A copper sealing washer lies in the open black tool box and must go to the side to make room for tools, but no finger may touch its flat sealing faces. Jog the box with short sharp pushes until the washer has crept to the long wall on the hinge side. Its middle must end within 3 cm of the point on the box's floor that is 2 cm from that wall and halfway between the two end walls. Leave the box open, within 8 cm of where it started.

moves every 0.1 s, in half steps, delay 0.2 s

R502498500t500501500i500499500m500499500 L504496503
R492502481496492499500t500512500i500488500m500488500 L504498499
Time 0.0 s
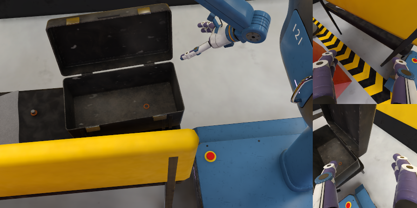C561 R532724435432566532547505588126t500425646i512574647m488574647e515636434 L499736271442566548570509571126t500575645i512426647m488426647e544616238

R477502449492478499500
R465502425490468499500t500511499i500489499m500489499
R465502417490464497500t500507499i500490499m500490499
R469502417490464497500t500506500i500489500m500489500
R474502420490464497500t500506500i500488500m500488500
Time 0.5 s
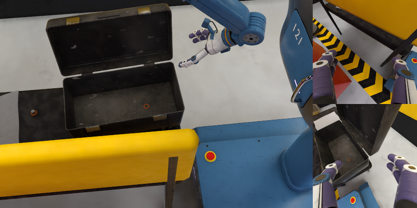C561 R526725424429568517532510594105t500438646i512560647m488560647e512633427 L499736271443566548570509571126t500575645i512426647m488426647e544616239

R478502420492462497500t500506500i500488500m500488500
R480504423494462497500t500507500i500488500m500488500
R484506423496462497500t500508500i500488500m500488500
R488508426496462497500t500509500i500488500m500488500
R488514426496462497500t500509500i500488500m500488500
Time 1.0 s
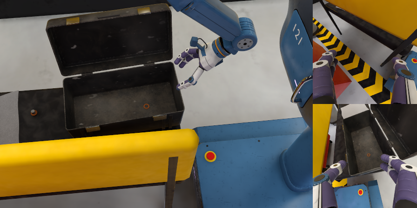C561 R519726402430571490501515599079t500447646i512543647m488543647e509626411 L499736271443566548570509571126t500575645i512426647m488426647e544616239

R487522430498464498500t500509500i500488500m500488500
R484534439500470498500t500509500i500495500m500495500
R480544455500478498500t500511500i500495500m500495500
R485536474498486500500t500512500
R495516491t500501500i500498500m500498500
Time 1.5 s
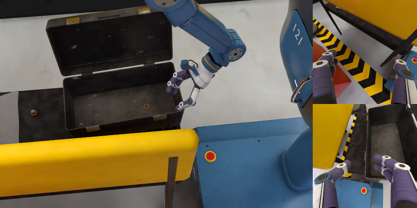C561 R514732384438572469471516594051t500460646i512529647m488529647e510623396 L499736271443566548570509571126t500575645i512426647m488426647e544616239

Rt500507498i500492498m500492498
R504500501t500505500i500499500m500499500
Rt500509498i500495499m500495499
R496516497t500504501i500497501m500497501
R487542494502500498500t500504501
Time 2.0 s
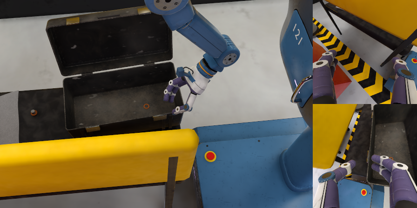C561 R513736382439572466467517593035t500471645i512524646m488524646e510625395 L499736271443566548570509571126t500575645i512426647m488426647e544616239

R481556493t500503501i500497501m500497501
R479554493t500505500i500495500m500495500
R480546495t500505500i500495500m500495500
R482540498t500505500i500495500m500495500
R486534498t500505500i500495500m500495500
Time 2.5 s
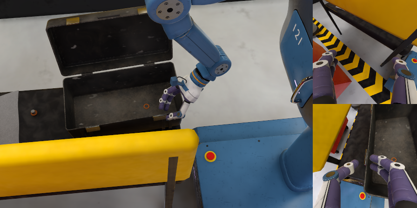C561 R508747380440572466467516593024t500478646i512519647m488519647e511632395 L499736271443566548570509571126t500575645i512426647m488426647e544616239

R488526498t500505500i500495500m500495500
R492522497t500505500i500495500m500495500
R494518497t500505500i500495500m500495500
R496512497t500505500i500495500m500499500
Rt500505500i500499500
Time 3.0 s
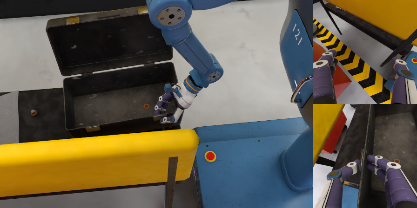C561 R504755380440572467467516593010t500485646i512512647m488512647e512638396 L499736271443566548570509571126t500575645i512426647m488426647e544616239

Rt500505500
R502500498t500505500
Rt500502499i500497499m500498499
Rt500509495i500490496m500491496
Rt500517490i500483493m500484493
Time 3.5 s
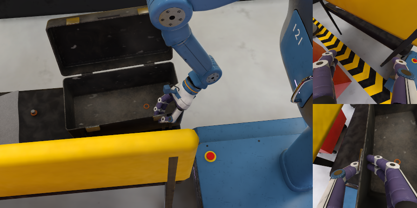C561 R504756380440572467467516593003t500492646i512511647m488512647e513639396 L499736271443566548570509571126t500575645i512426647m488426647e544616239

R484498512t500523485i500478489m500479490
R455498534t500522486
R484498512t500523486i500482491m500483492
R569498453t500524486
R620498417t500522487i500481491
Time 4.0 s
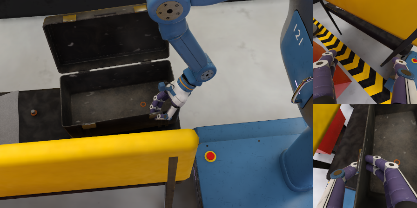C561 R498756384439572467468516593000t500492644i512508646m488508645e512638400 L499736271443566548570509571126t500575645i512426647m488426647e544616239

R604498429i500480490m500481491
R542498471
R491498509
R431498551
R380498587i500483492
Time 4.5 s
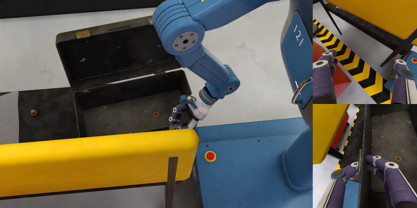C561 R516756371440573467467515593000t500493644i512508646m488509646e517643382 L499736271442566548570509571126t500575645i512426647m488426647e544616239

R424498555m500484492
R537498477
R613500426i500481491m500482492
R606498431i500480490m500480491
R544498470
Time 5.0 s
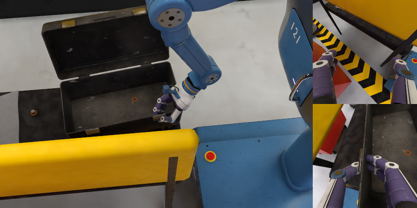C561 R507756377440572466467516593000t500494644i512509646m488511646e513639395 L499736272443566548570509571126t500575645i512426647m488426647e544616239

R491498509
R431498551
R378498587t500523486i500484492m500482492
R422498554
R537498477
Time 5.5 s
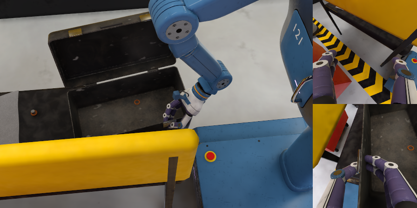C561 R508756377440573466467516593000t500492645i512507646m488508645e515641388 L499736271443566548570509571126t500575645i512426647m488426647e544616239

R613500426
R606498431i500481490m500480490
R542498471
R487498510
R448498540
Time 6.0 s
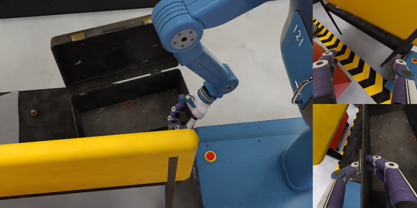C561 R516756371440573467467515593000t500493644i512508646m488510646e517643383 L499736271442566549570509571126t500575645i512426647m488426647e544616239

R428498553i500484492m500482492
R440498545
R469498524
hold
hold
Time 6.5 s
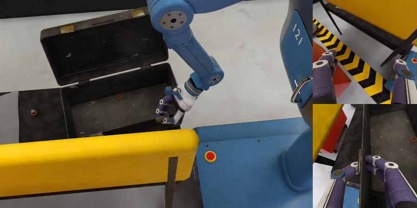C561 R504757379440572466467516593000t500493644i512507645m488509646e513640394 L499736271443566548570509571126t500575645i512426647m488426647e544616239

Rm500483492
R502494502t500511495i500492497m500492497
R504490503t500499500i500501500m500500501
R508480503t500498500i500502500m500502500
R516468504t500496500i500504500m500504500
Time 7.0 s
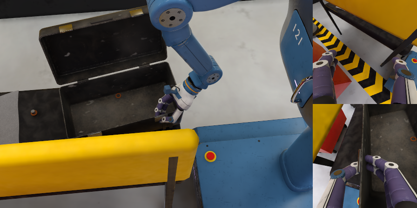C561 R504756380440573467467516593000t500492645i512508646m488510646e513639395 L499736271443566548570509571126t500575645i512426647m488426647e544616239

R522458505t500488500i500512500m500512499
R525448507t500474499i500523500m500523500
R527436508t500467500i500527501m500533500
R529426508t500471500i500529501m500527501
R528422506t500483500
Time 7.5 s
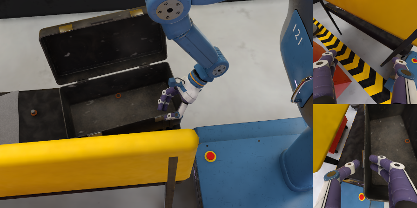C561 R508746381440573467468516593033t500474645i512523646m488525646e511633395 L499736271443566548570509571126t500575645i512426647m488426647e544616239

R524422505t500493500
R516428502i500505499
R512438502
R508464501
hold
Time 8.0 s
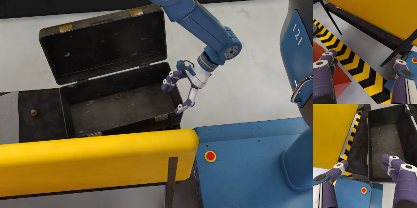C561 R513727383440573467467516593078t500451645i512547647m488547647e510617395 L499736271443566548570509571126t500575645i512426647m488426647e544616239

hold
R502500498
hold
hold
R504500501
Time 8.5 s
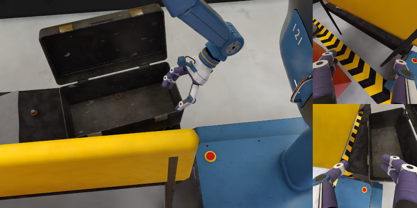C561 R513724383440572467467516593079t500451645i512547646m488547647e510613394 L499736271443566548570509571126t500575645i512426647m488426647e544616239

hold
hold
hold
hold
hold
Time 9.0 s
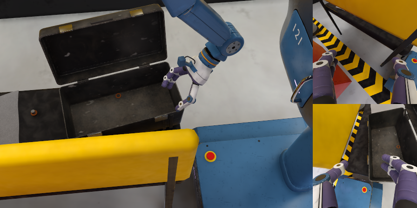C561 R513724383440572467467516593079t500451645i512547646m488547647e510613394 L499736271443566548570509571126t500575645i512426647m488426647e544616239

hold
hold
hold
hold
hold
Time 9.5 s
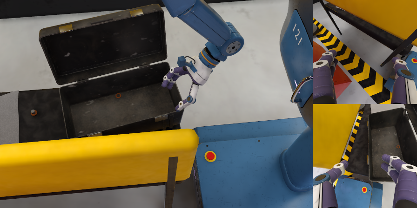C561 R513724383440572467467516593079t500451645i512547646m488547647e510613394 L499736271443566548570509571126t500575645i512426647m488426647e544616239

hold
hold
hold
hold
hold
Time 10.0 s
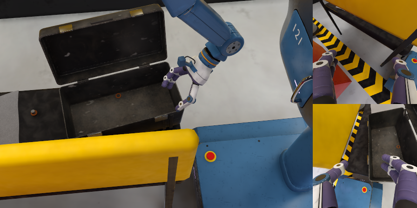C561 R513724383440572467467516593079t500451645i512547646m488547647e510613394 L499736271443566548570509571126t500575645i512426647m488426647e544616239

done
